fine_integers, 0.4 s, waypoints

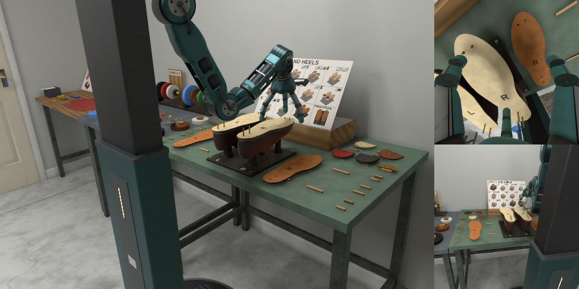R 489 -81 187, 0 1 -100, -87 -49 0, 148, tips 0 -85 153, 73 42 153, -73 42 152. Base. Camera -530 -833 553, 62 70 -35, 73 -68 -6
48926,-8084,18719,-27034,15872,60,14780,0,-8463,15276,7280,4203,15287,-7281,4204,15225,0,0,0

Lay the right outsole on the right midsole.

48144,-15449,17635,-27041,16034,63,14780,0,-8453,15281,7269,4208,15293,-7294,4196,15219,2,0,1
